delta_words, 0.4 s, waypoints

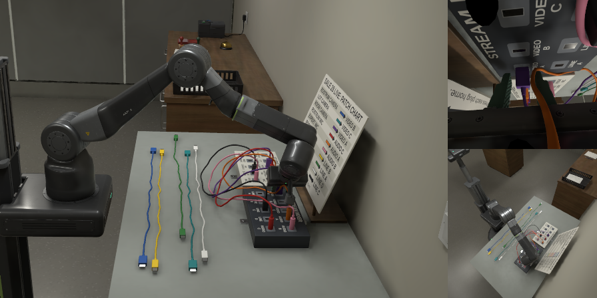R 213 737 1438, -5 74 67, -100 0 -8, 32. Base. Camera 1664, 2 39 92, 100 -6 0

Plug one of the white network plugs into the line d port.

R right 1 up 72 near 34 tipnear 15 tipright 1 B500500500
